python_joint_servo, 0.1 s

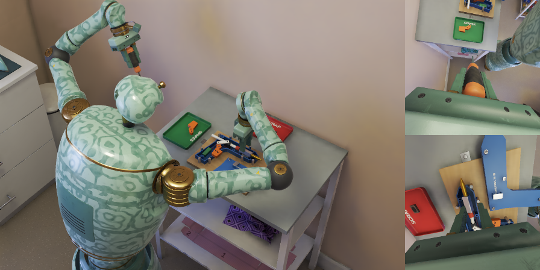R joints 107 46 -75 109 -134 131 102, 520 -206 85, -1 0 -100, -100 -9 1, 27. L joints 123 69 -65 106 -103 135 92, 448 293 256, 0 -43 -90, -100 0 0, 31. Torso joints 149. Base. Camera -623 -1019 1514, 53 48 -70, 67 -75 0
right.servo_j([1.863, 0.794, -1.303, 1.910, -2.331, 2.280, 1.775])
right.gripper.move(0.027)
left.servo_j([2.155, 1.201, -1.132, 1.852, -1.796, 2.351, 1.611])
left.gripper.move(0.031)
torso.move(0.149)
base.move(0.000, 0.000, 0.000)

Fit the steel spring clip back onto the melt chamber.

right.servo_j([1.845, 0.771, -1.316, 1.860, -2.348, 2.248, 1.762])
left.servo_j([2.155, 1.201, -1.131, 1.852, -1.795, 2.351, 1.611])
left.gripper.move(0.000)
